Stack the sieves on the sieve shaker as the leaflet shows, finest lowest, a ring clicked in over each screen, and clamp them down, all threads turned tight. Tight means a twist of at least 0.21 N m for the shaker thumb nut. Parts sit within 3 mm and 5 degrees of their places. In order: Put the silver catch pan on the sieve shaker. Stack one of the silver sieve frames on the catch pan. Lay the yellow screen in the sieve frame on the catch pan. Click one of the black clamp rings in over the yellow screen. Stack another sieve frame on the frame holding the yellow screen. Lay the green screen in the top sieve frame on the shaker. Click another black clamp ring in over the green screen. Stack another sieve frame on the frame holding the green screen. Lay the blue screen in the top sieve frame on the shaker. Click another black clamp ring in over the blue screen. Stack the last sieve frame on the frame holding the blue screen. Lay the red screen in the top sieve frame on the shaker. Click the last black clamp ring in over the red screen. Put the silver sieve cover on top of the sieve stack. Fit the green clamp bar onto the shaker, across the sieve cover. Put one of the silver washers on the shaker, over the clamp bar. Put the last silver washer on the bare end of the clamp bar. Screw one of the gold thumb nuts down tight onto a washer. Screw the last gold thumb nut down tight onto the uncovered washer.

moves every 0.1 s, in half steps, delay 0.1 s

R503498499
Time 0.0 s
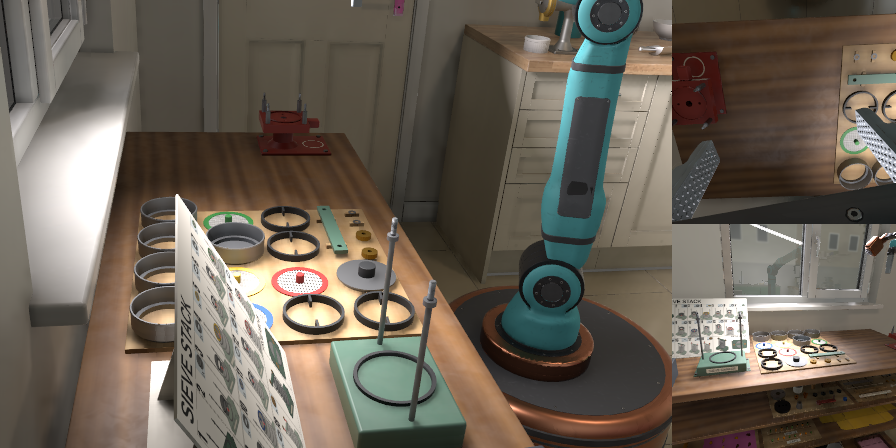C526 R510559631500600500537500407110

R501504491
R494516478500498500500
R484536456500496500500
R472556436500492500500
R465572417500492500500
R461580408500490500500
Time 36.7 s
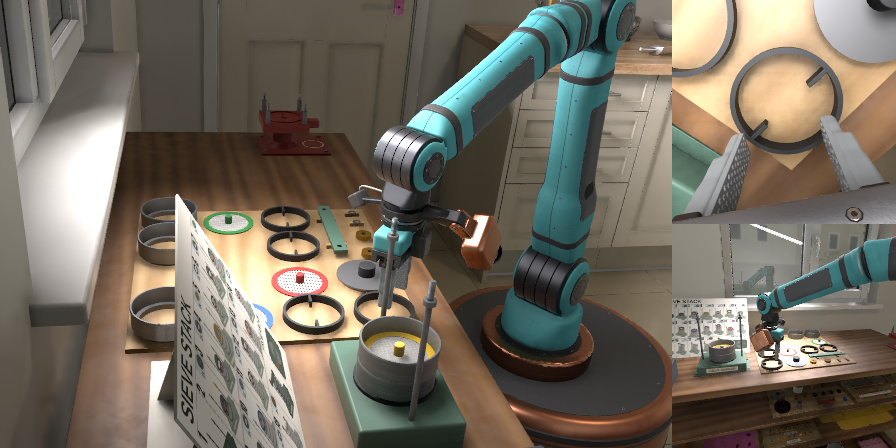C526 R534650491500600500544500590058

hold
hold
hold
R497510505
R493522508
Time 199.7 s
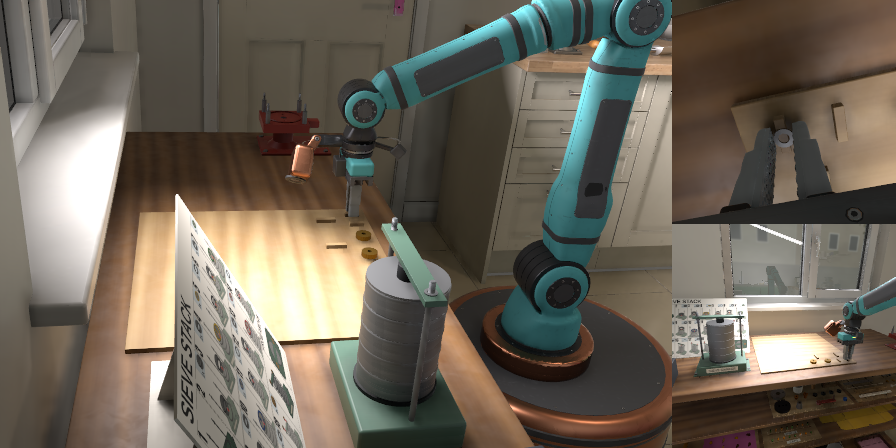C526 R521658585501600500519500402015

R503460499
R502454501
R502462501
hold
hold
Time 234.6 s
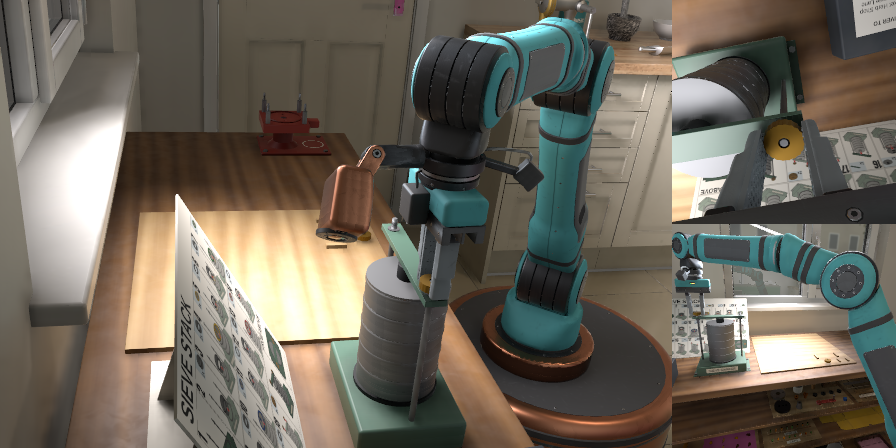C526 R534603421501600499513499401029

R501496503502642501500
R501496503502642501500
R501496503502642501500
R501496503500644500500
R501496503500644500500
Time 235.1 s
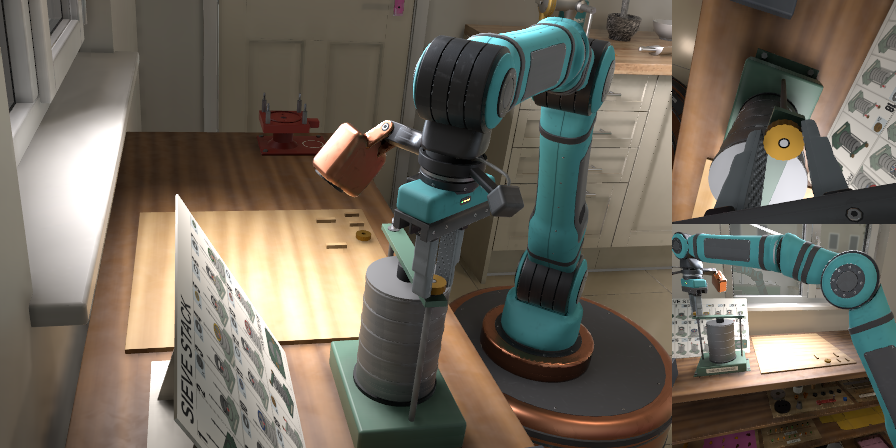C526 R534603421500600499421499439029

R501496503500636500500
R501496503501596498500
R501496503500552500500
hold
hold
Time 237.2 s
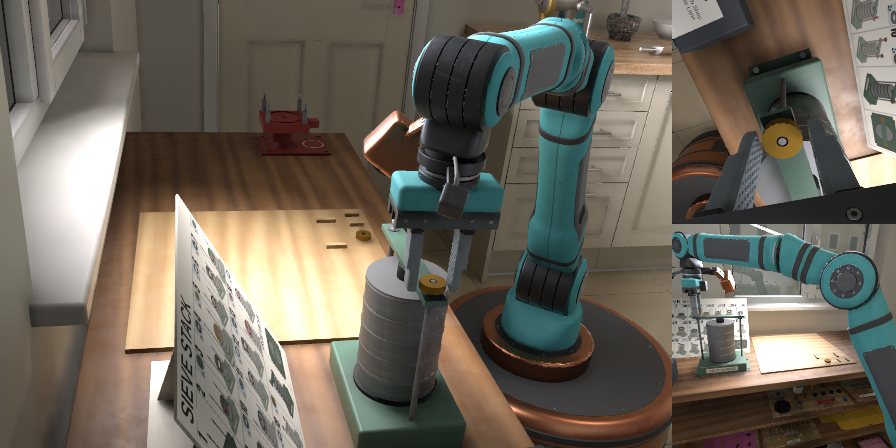C526 R534602421500600500402500479038

R502496504500356500500
R502496504498358499500
R501496503498358499500
R501498503498358499500
R501496503499356502500
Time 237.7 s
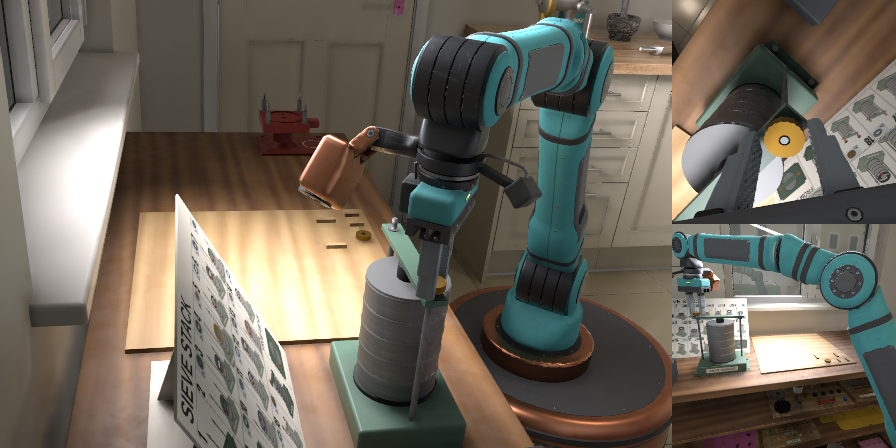C526 R534602421501600500469500405038

R501496503499356502500
R501496503497356501500
R501496503498358499500
R501498503498358499500
R502496504500358500500
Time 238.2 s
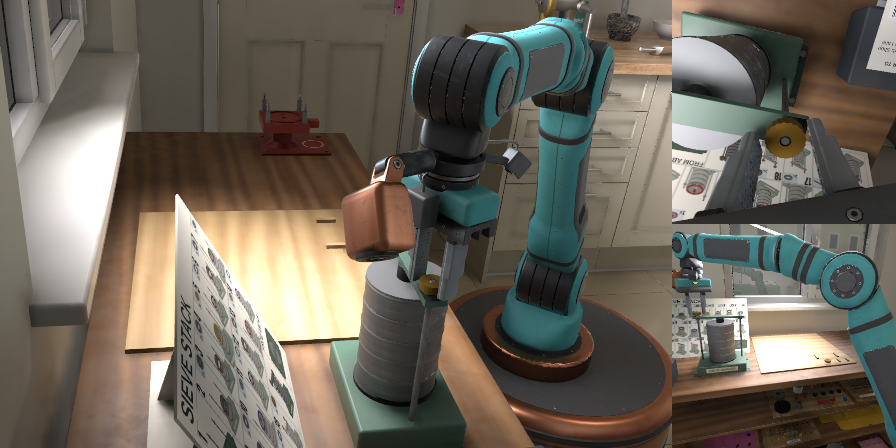C526 R534602421500600500567500426038

R502496504500356500500
R501496503500356500500
R501496503499358497500
R501498503499358497500
R501498503501358498500
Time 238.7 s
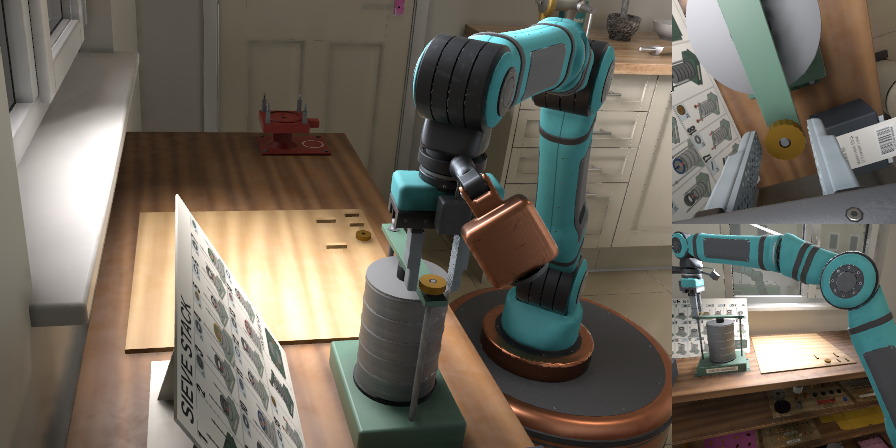C526 R534602421500600500598500520038

R501496503500356500500
R501496503500356500500
R501496503500358500500
R501498503500358500500
R501496503500358500500
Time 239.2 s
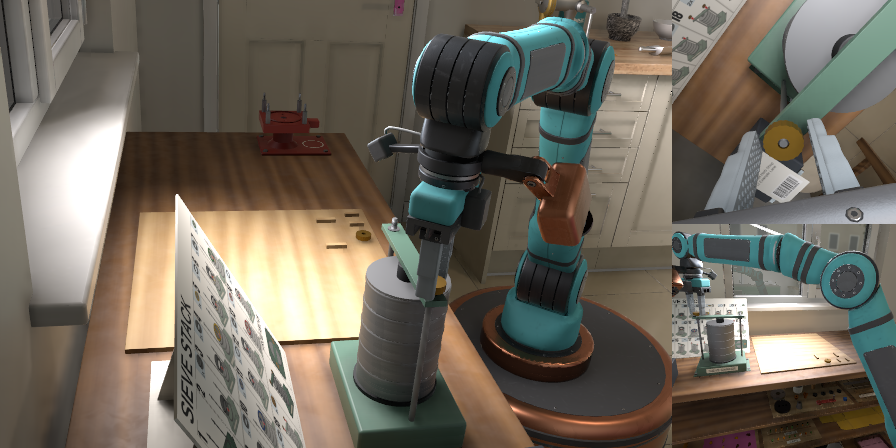C526 R534602421500600500532500595038

R502496501501356498500
R501496503500382500500
R502500501500426500500
hold
hold
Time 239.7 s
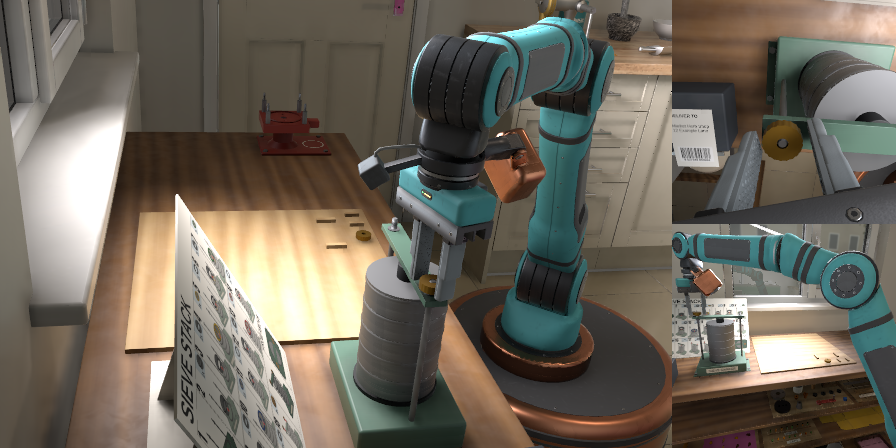C526 R534603421500600500451500587038

hold
R501496503502500501482
hold
hold
hold
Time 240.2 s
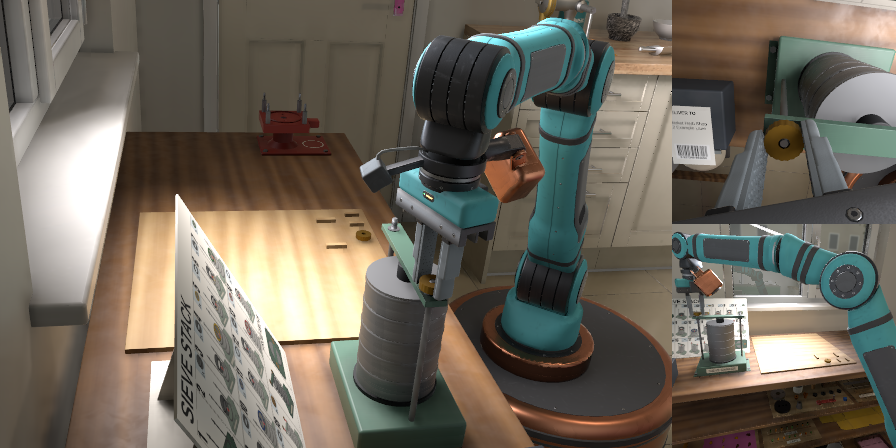C526 R534603421500600500450500586028

R501496505500508500500
R501496505500548500500
R501496505500592500500
R501496505500628500500
R501496505500640500500
R500496504500644500500
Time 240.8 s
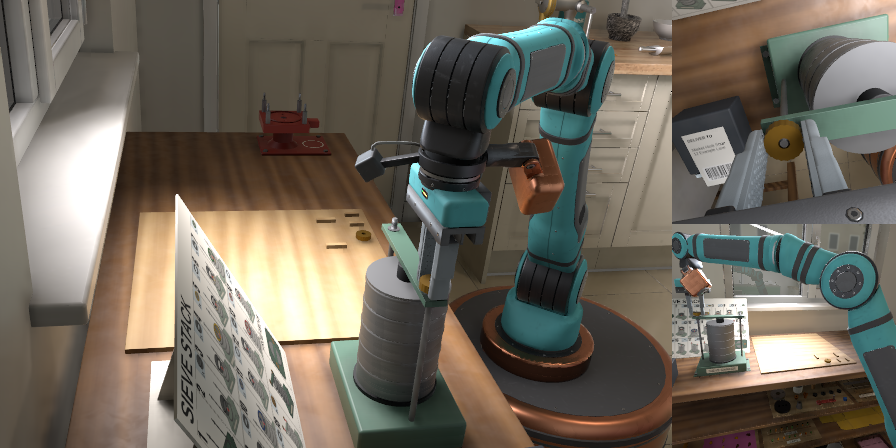C526 R534603421500600500488500599028

R500496504500644500500
R500496504500644500500
R501496503500644500500
R501496503500644500500
R501496503500646500500
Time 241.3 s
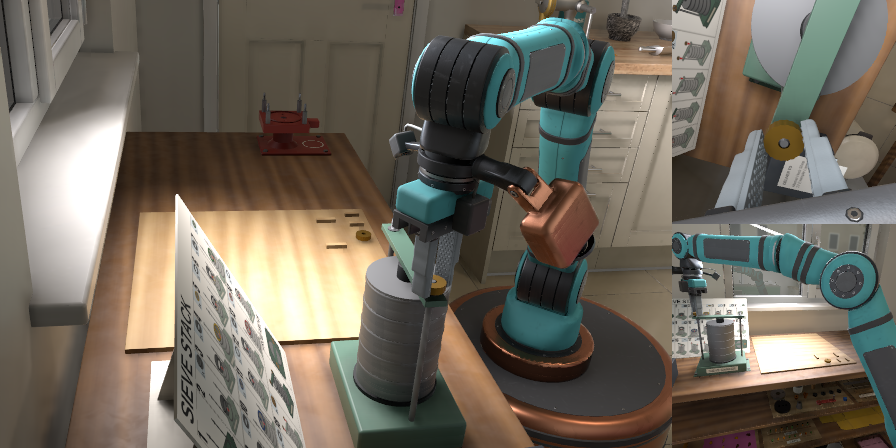C526 R534603421500600500579500561028

R501496503500646500500
R501496503500646500500
R500496504500644500500
R500496504500644500500
R498496503500644500500
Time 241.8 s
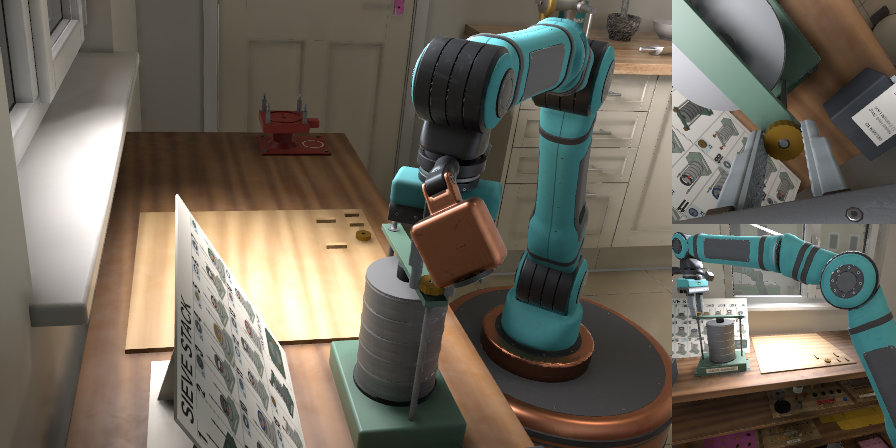C526 R534603421500600500592500461028

R498496503500644500500
R498496503502644501500
R498496503502644501500
R498496503502646501500
R498496503502646501500
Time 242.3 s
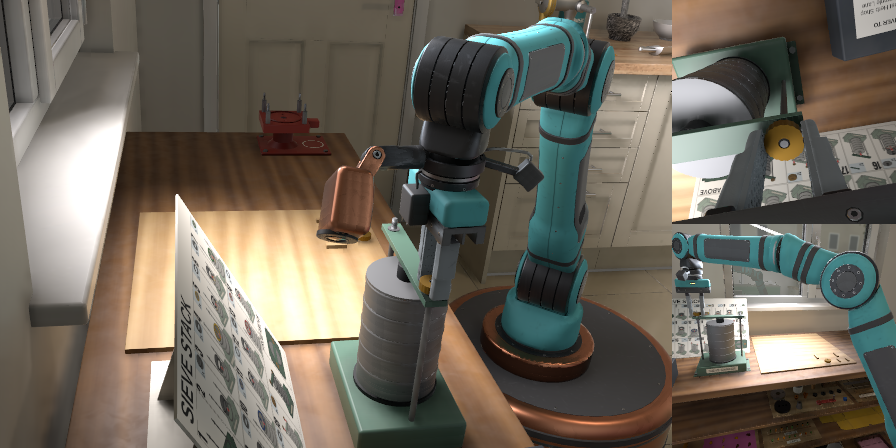C526 R535603421501600499514499401028

R498496503502644501500
R500494504502644501500
R500494504502644501500
R499494506502646501500
R499494506503644499500
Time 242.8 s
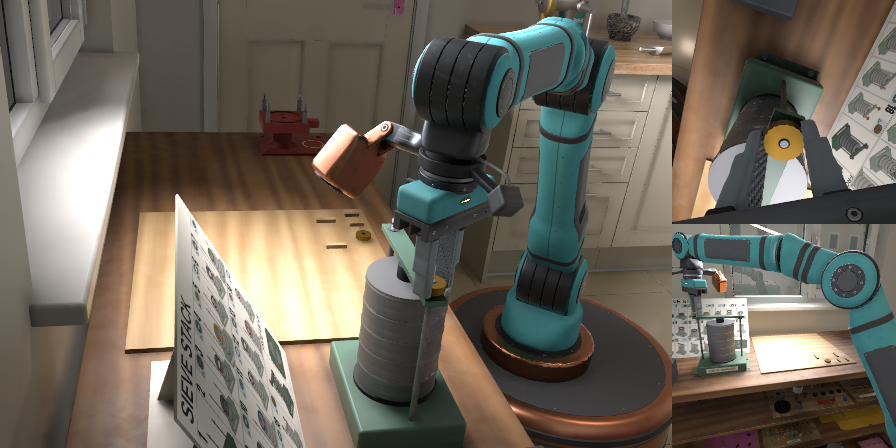C526 R534603421500600499421499439028

R499494506503636499500
R499494506503598499500
hold
hold
hold
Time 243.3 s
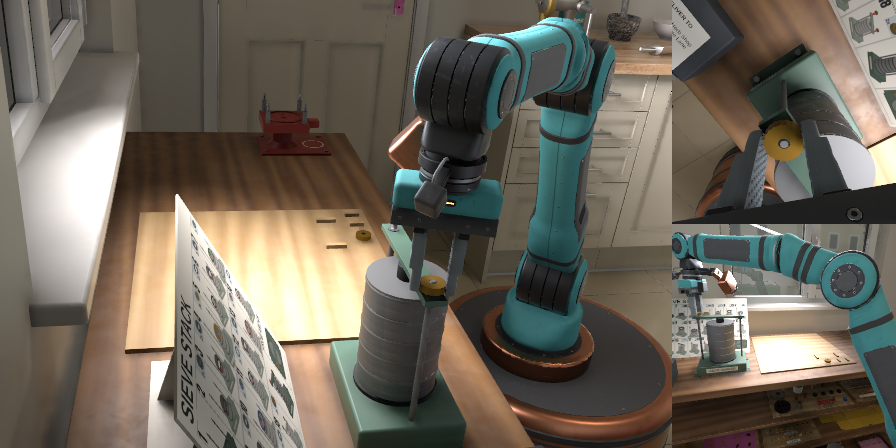C526 R534603421500600500401500517028

R500494504500502500500
hold
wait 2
R499494506500500500510
hold
hold
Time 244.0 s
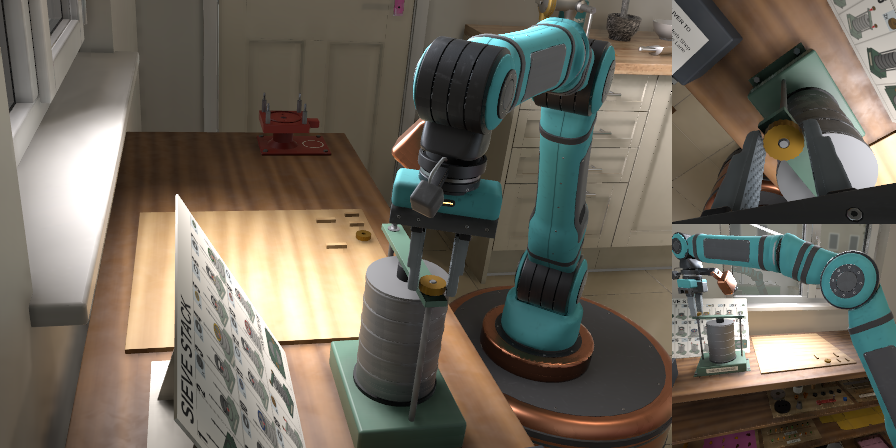C526 R534603421500600500402500519038

hold
R502498501500476500500
R502498501500432500500
R503496502500388500500
R503496502500364500500
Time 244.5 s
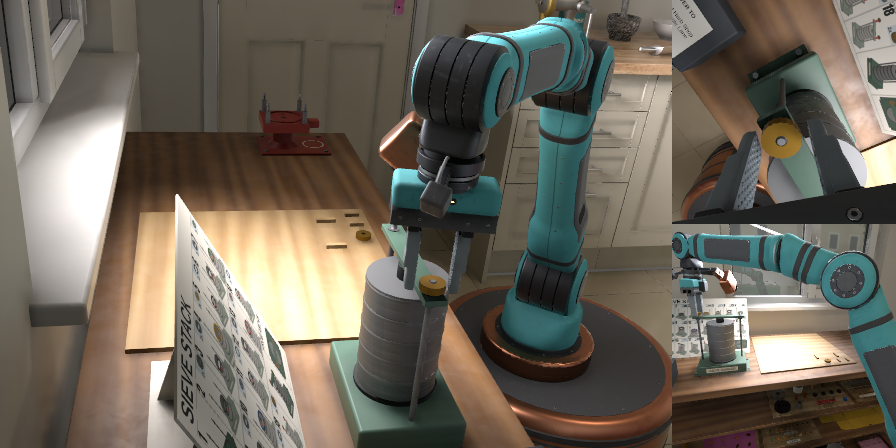C526 R534603421500600500400500498038

R502496504500358500500
R501498503500358500500
R501498503500358500500
R501496503500356500500
R501496503497356501500
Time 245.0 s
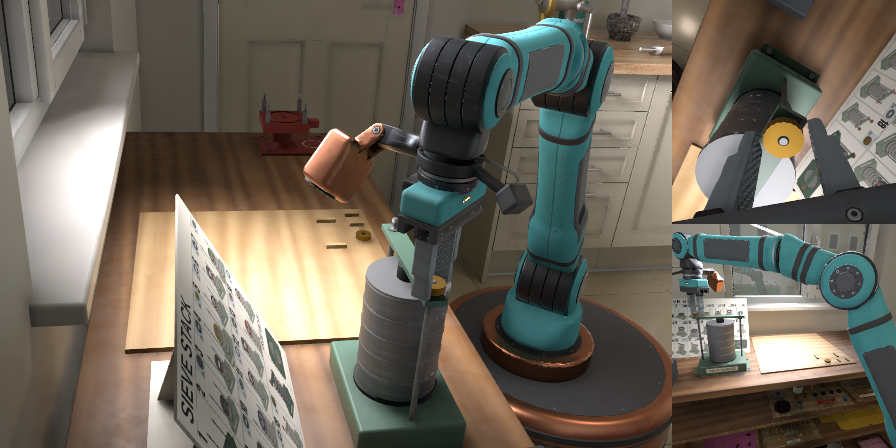C526 R534603421500600501450501414038

R501496503497356501500
R501496503498358499500
R502496504500358500500
R501498503500358500500
R501498503498356499500
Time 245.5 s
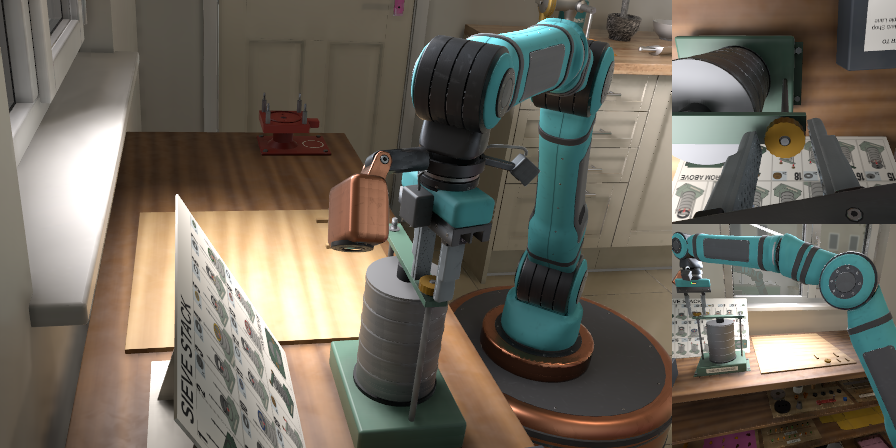C526 R534603421500600501550501413038

R501496503498356499500
R501496503498356499500
R502496504498358499500
R502496504500358500500
R501496503500358500500
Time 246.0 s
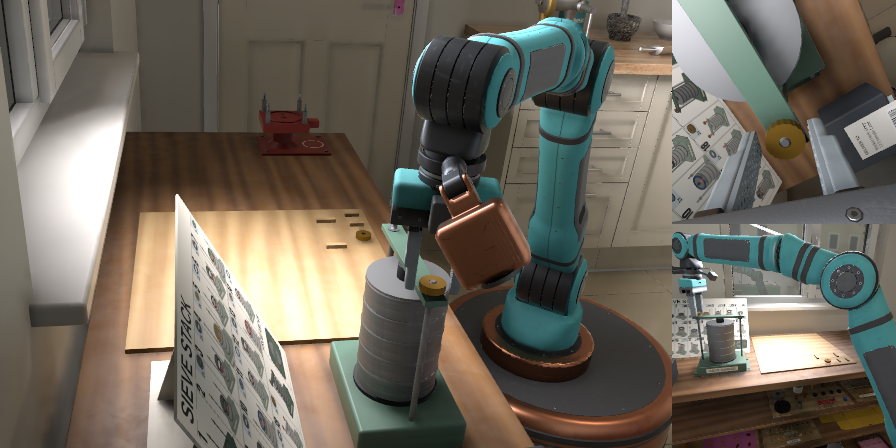C526 R534603421500600500600500500038

R501496503500358500500
R501498503501358498500
R501498503501356498500
R501498503501356498500
R501496503500356500500
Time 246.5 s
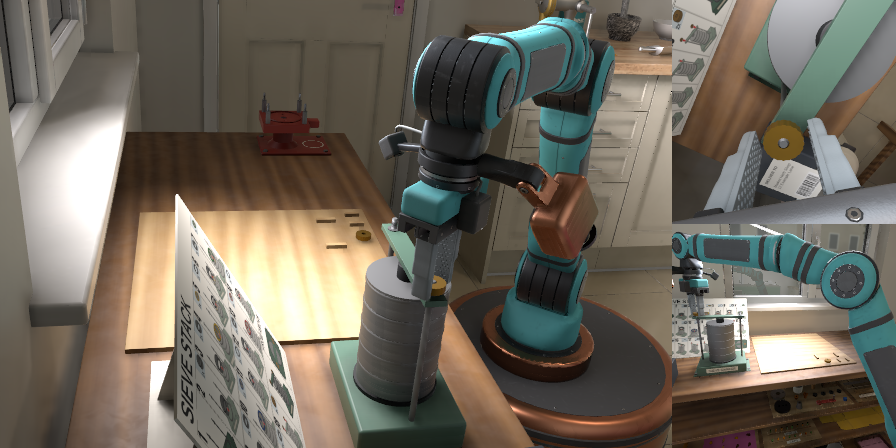C526 R534603421500600500551500586038

R501496503500358500500
R501496503500358500500
R501498503500382500500
R501498503500426500500
hold
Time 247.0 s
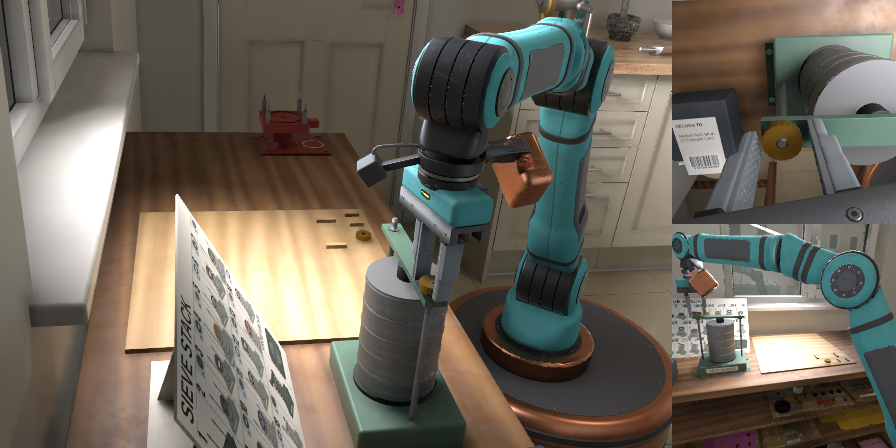C526 R534603421500600500456500590038

hold
R502498501
R501498503502500501482
hold
R501496503500500500500
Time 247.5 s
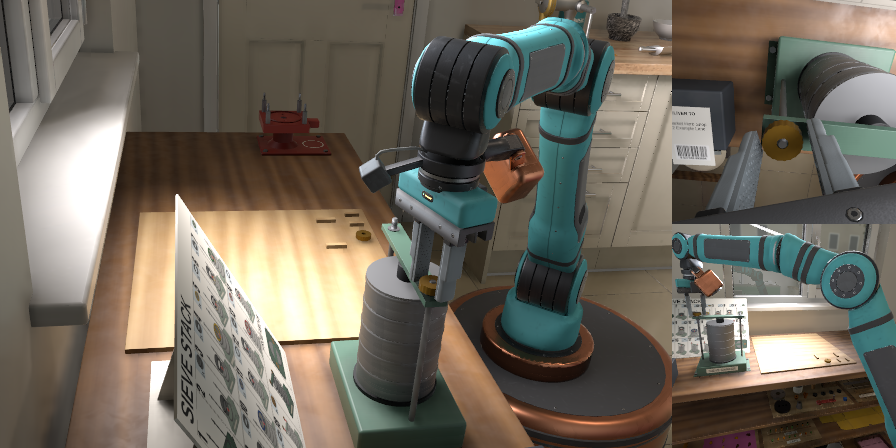C526 R534603421500600500450500586030

hold
R500496504500508500500
R500496504500546500500
R500496504500590500500
R500496504500624500500
R500496504500636500500
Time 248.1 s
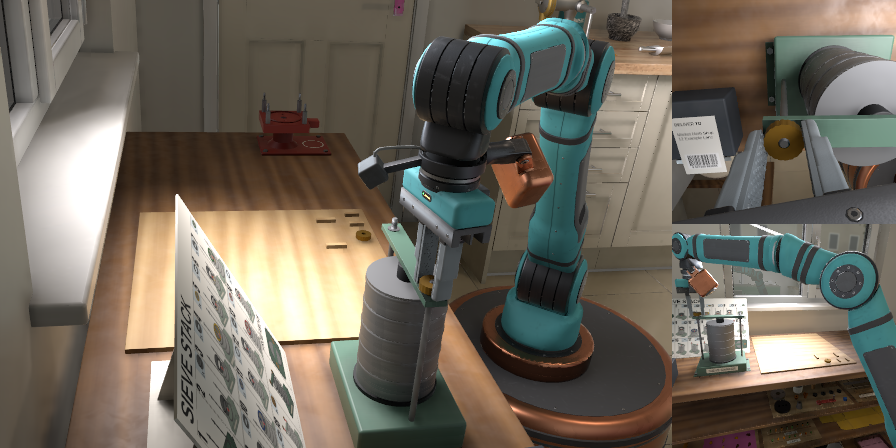C526 R534603421500600500468500595029

R500496504500640500500
R500496504500640500500
R500496504500640500500
R500496504500640500500
R500496504500640500500
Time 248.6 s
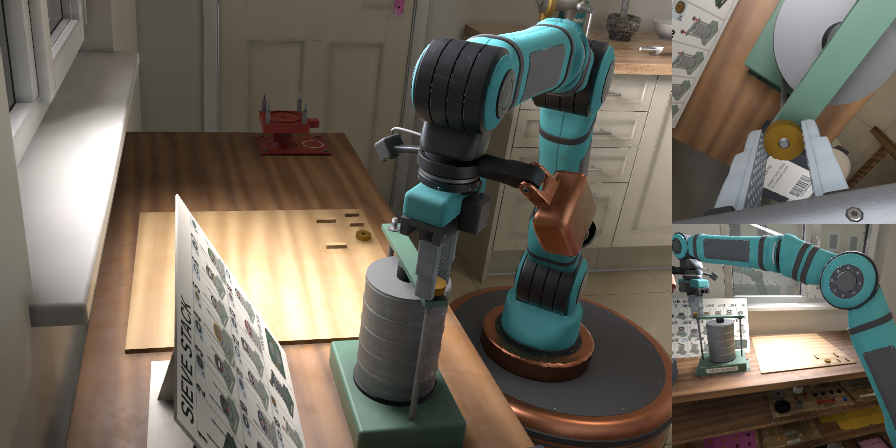C526 R534603421500600500562500578029

R500496504500642500500
R500496504502642501500
R500496504502640501500
R500496504502640501500
R500496504499640502500
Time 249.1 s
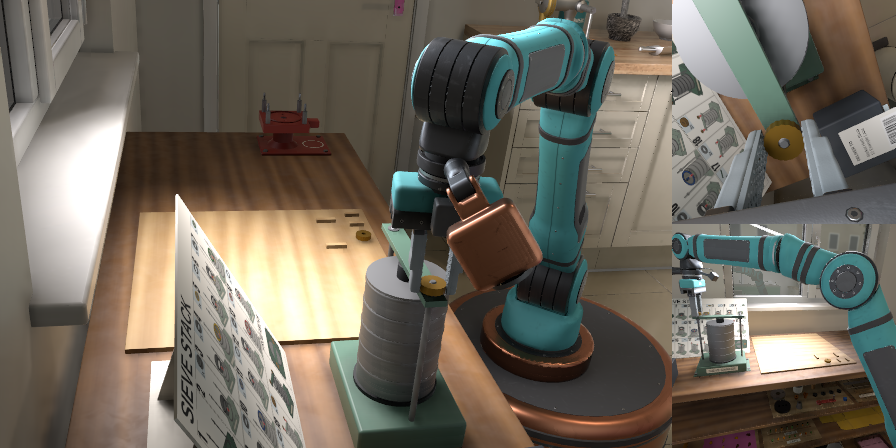C526 R534603421501600500599499488029

R500496504499640502500
R498496503501640503500
R498496503502640501500
R498496503502642501500
R498496503502642501500
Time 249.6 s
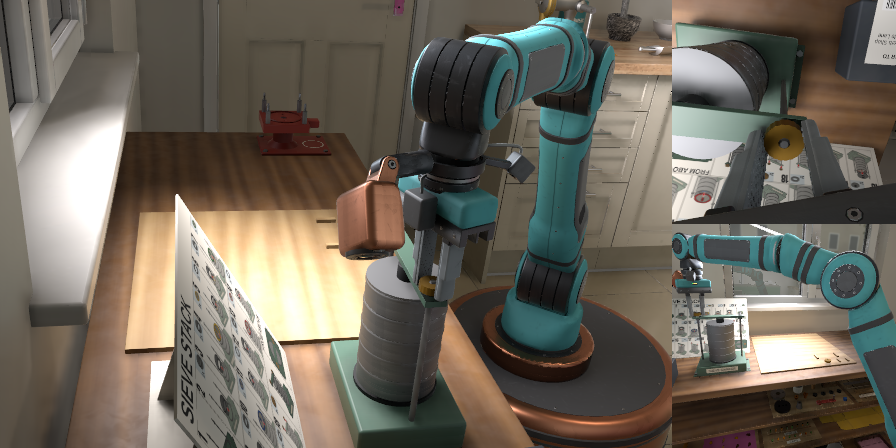C526 R534603421501600500543499410029

R498496503502642501500
R498496503502640501500
R500496504502640501500
R500496504502640501500
R500494504502640501500
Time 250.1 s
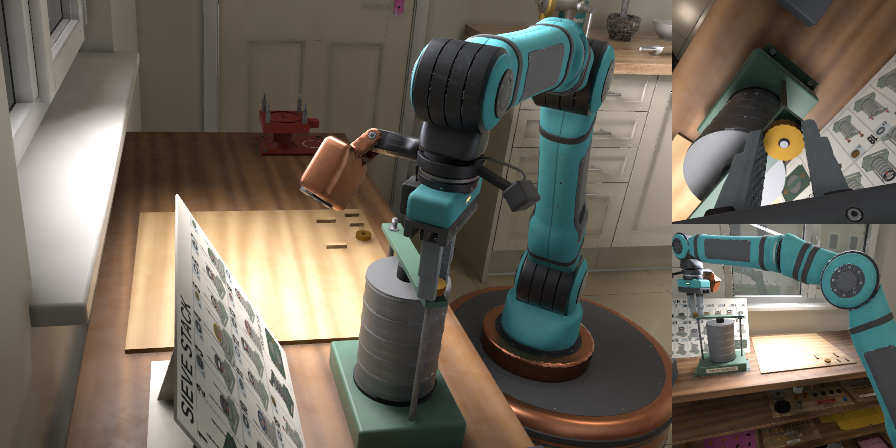C526 R534603421501600499446500416029

R501494503502640501500
R501494503503634499500
R499494502500596500500
R499496502500554500500
hold
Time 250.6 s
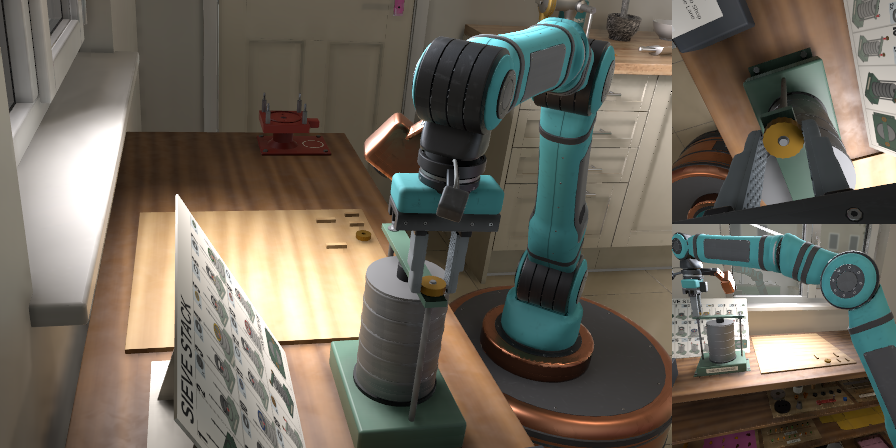C526 R534603421500600500400500496030

hold
hold
hold
R499496502500516500500
R499496502500532500500
R499496502500532500500
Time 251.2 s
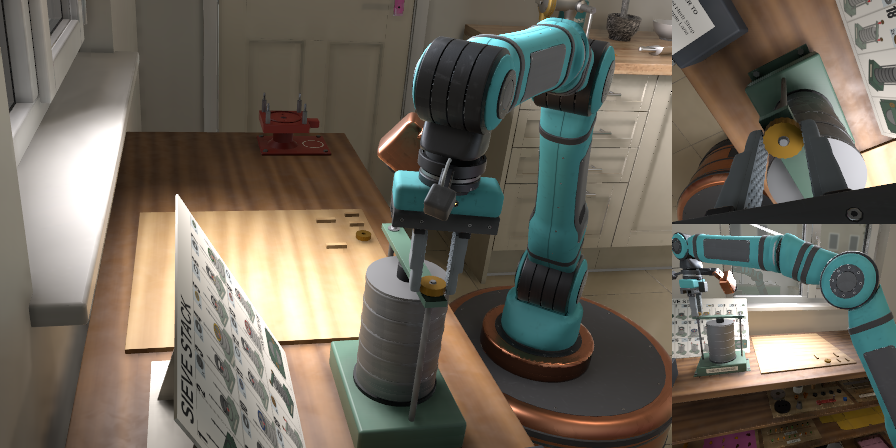C526 R534603421500600500400500505029

hold
hold
R500496504499504502500
hold
hold
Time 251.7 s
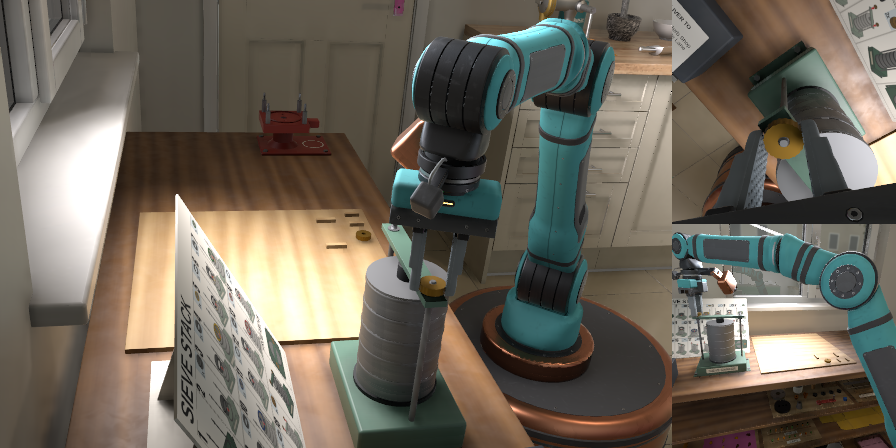C526 R534603421500600500402500518029

hold
R500496504500502500510
hold
hold
hold
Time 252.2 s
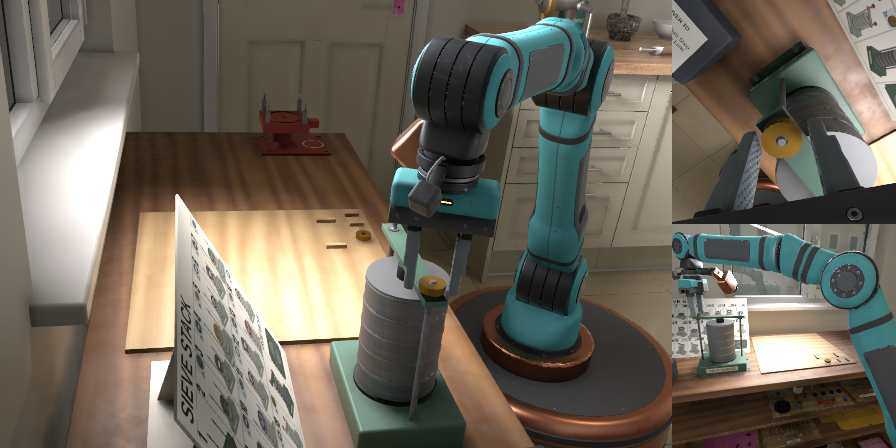C526 R534603421500600500402500520039

hold
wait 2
R501478503
R501456503500498500500
R499420513500494500500
R499402530500488500500
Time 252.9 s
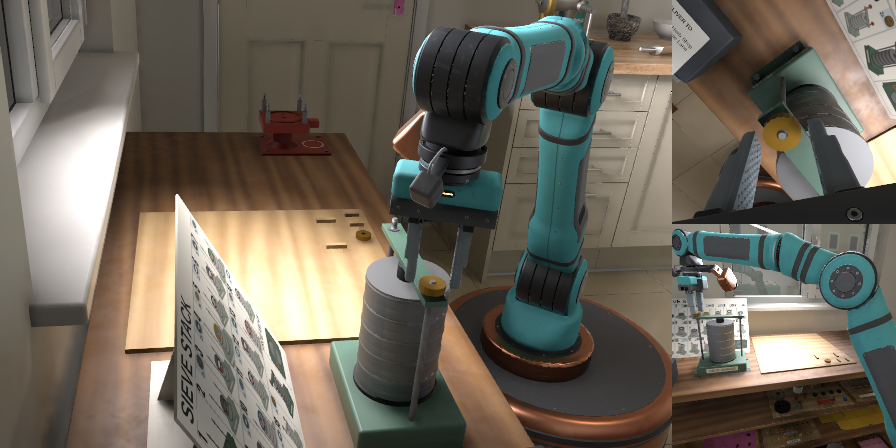C526 R534599421500600500402500519039

R497414561500474500500
R497442589500462500500
R495472608500452500500
R494488614500450500500
R493494616500450500500
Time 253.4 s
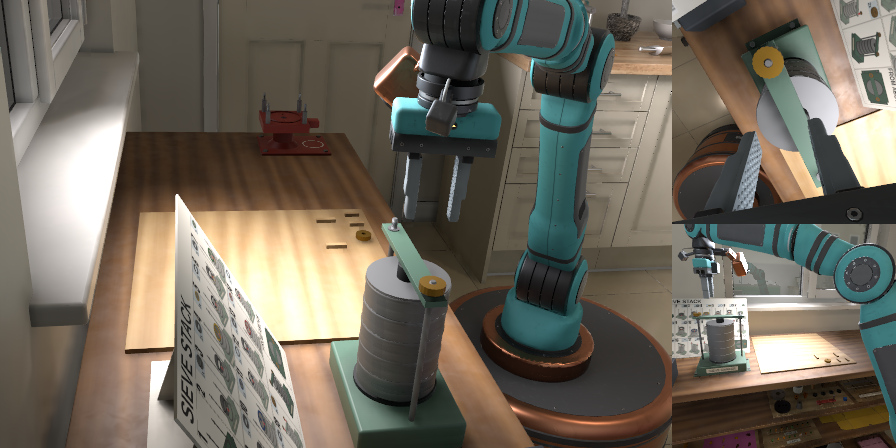C526 R533586436500600500400500497039

R494498614499450502500
R496496615499450502500
R496496615499450502505
R494496614500450500500
R493496616500450500500
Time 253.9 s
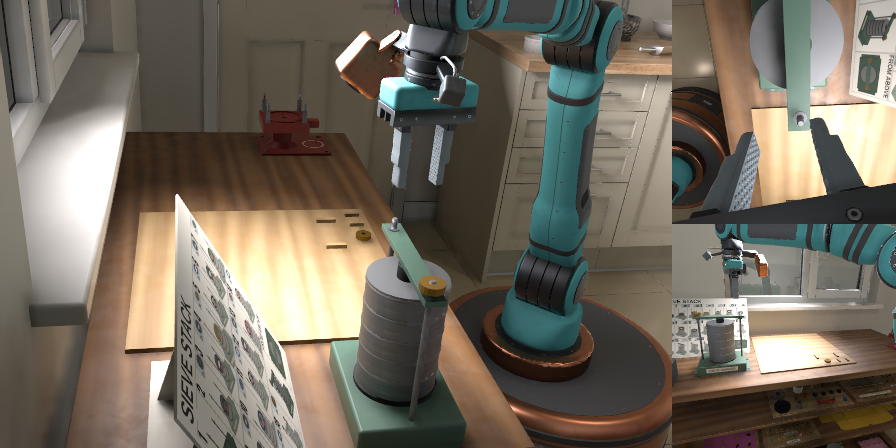C526 R532586459500600499408500461044

R493496616500450500500
R495496617502450501500
R496496615502450501500
R494498614502450501500
R495500613500450500500
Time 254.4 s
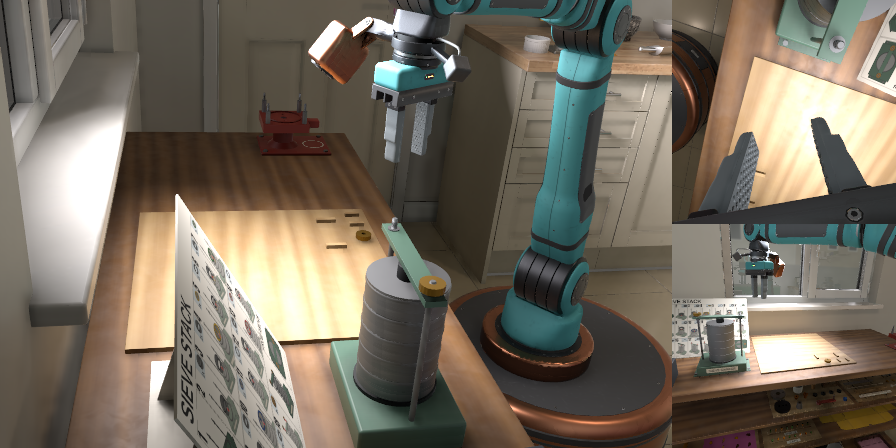C526 R530586483500600500429500430044

R493504612500450500500
R495510608499450502500
R493518604499450502500
R496526599499450502500
R495532596502450501500
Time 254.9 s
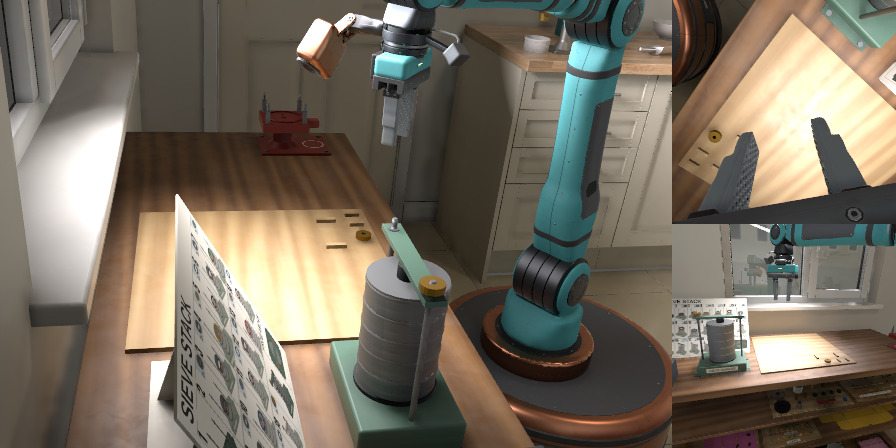C526 R529588505500600499459499409044

R496542590502450501500
R497548586502450501500
R495558580500450500500
R496564576500450500500
R496572571500448500500
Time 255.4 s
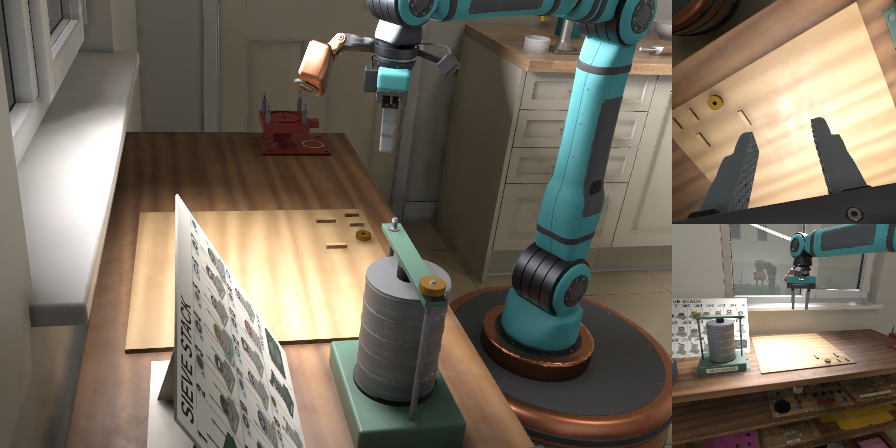C526 R528599523501600500494500400044

R498578568499448502500
R499586566499450502500
R498590563500450500500
R498592563502450501500
R497592561502450501500
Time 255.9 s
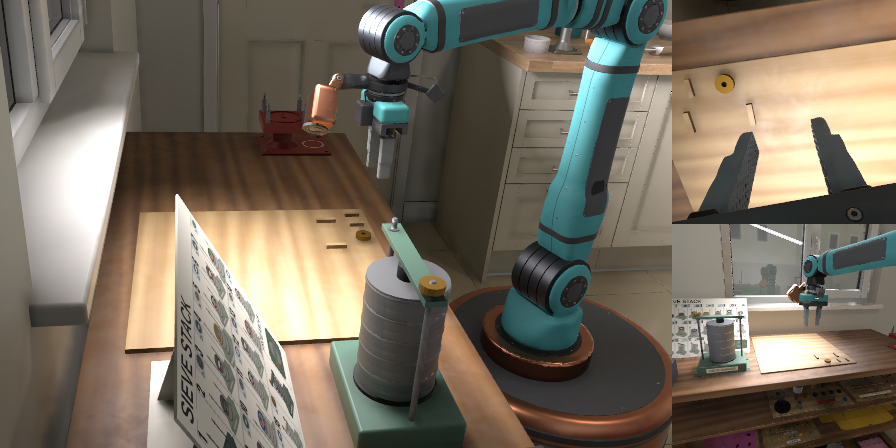C526 R527616537501600500531499405044

R497592561499450502500
R497592561500450500500
R497594561500450500500
R498592559500450500500
R499590557499452502500
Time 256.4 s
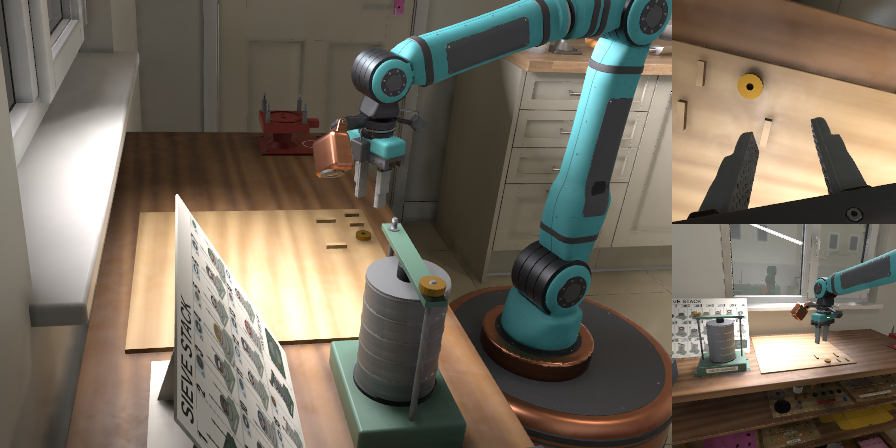C526 R526636549501600500564500423044

R499582555499456502500
R500566544502464501500
R500546532502474501500
R501524519
R501510510500494500500
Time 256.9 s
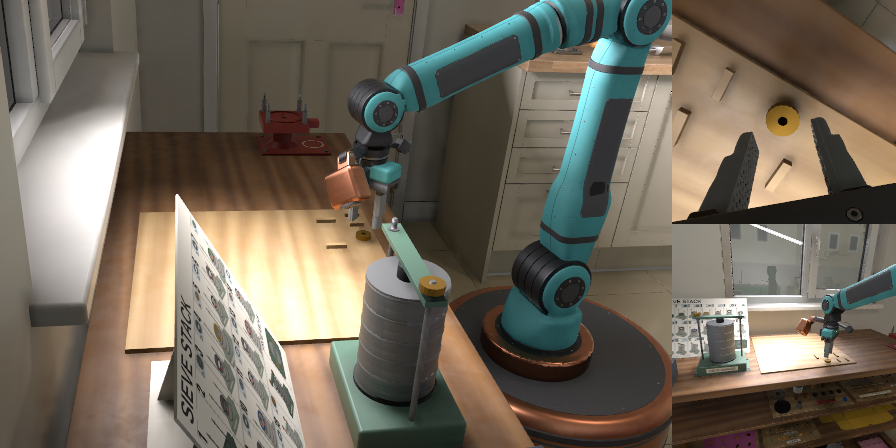C526 R526651559500600500582500443044

hold
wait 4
R501498498
R502498497
hold
hold
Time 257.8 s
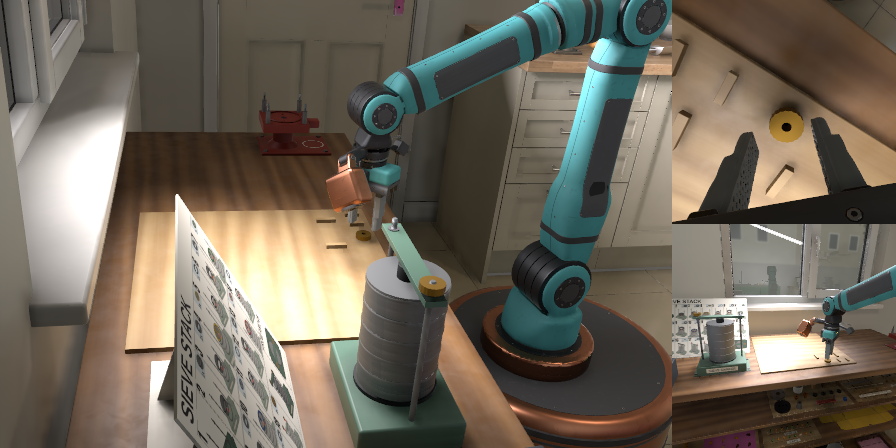C526 R526652559500600500583500444044

hold
R503512499
R504526500
R504536500
R504534500
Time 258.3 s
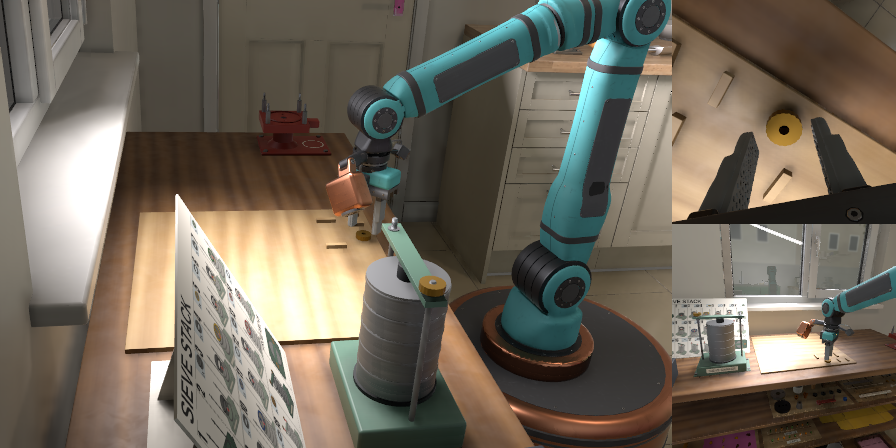C526 R526655559501600500583500444044

R502522501
hold
hold
hold
R503498499500500500477
hold
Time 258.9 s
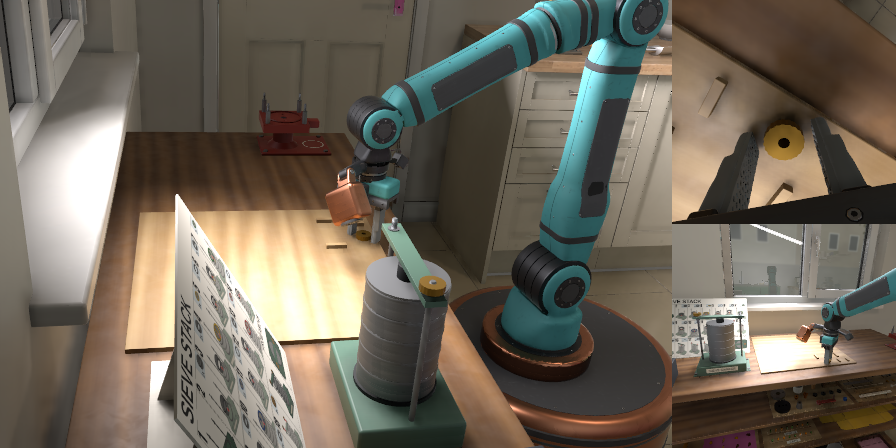C526 R526659559500600500583500444044

hold
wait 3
R502488501499500502490
R502474501
R502460501
R500454500500500500500
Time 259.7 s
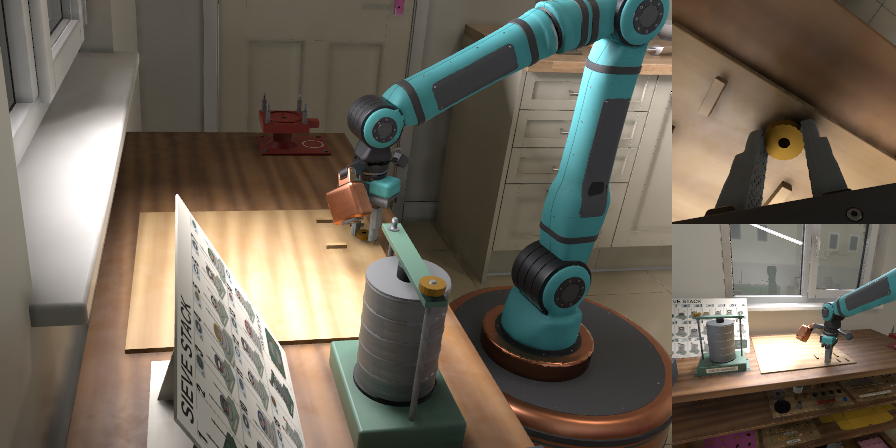C526 R526658559500600500583500444028

R500462500
hold
R502490501
hold
hold
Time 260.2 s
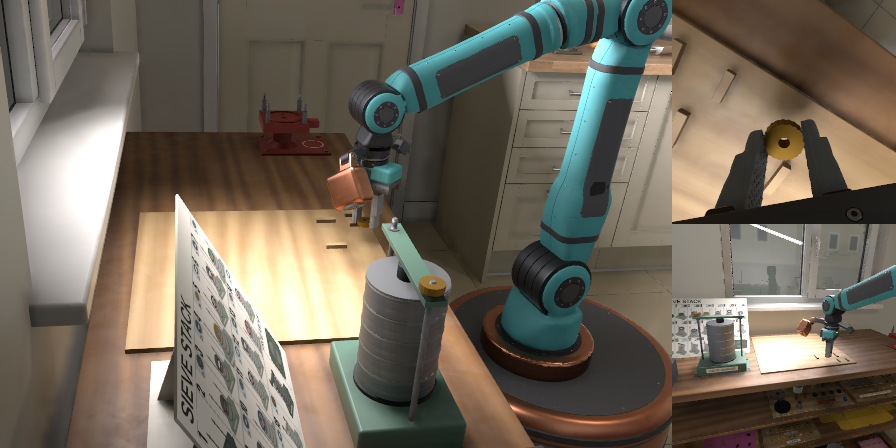C526 R526651559500600500583500444028

R501492494500494500500
R503486483500486500500
R502476469500474500500
R502470457500464500500
R500464447500456500500
R502462441500452500500
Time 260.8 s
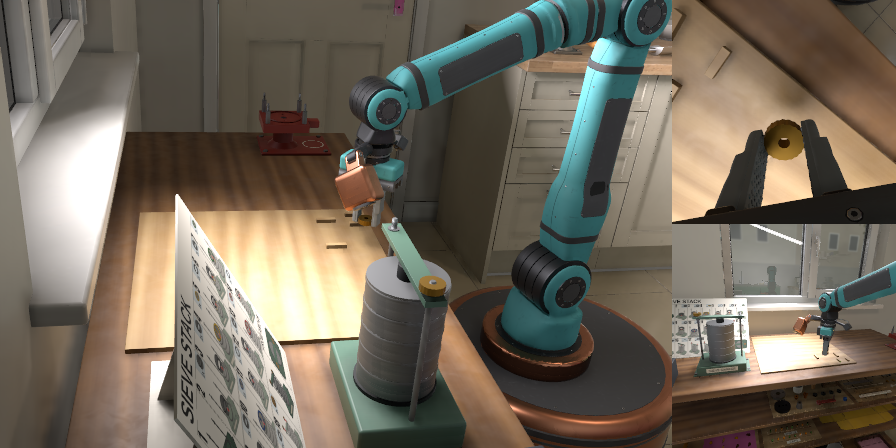C526 R526648554500600500591500458028

R503460439498450499500
R503460439498450499500
R502458441498450499500
R502458441500452500500
R502458441500452500500
